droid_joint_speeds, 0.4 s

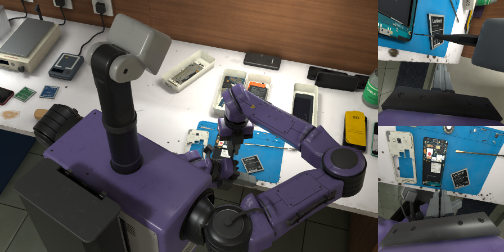R joints 98 32 80 112 64 99 7, 422 -56 96, 0 0 -100, 67 -74 0, 7. L joints 14 15 118 118 -17 60 92, 397 -141 33, 57 -67 -47, 24 -41 88, 0. Torso joints 613. Base. Camera -346 -445 1165, 54 39 -75, 58 -81 0

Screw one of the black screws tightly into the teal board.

[0.14, -0.03, -0.15, 0.00, 0.16, -0.16, -2.10, 1.00, 0.00, 0.00, 0.00, 0.00, 0.00, -0.01, 0.00, 1.00, 0.003, 0.000, 0.000, 0.000]
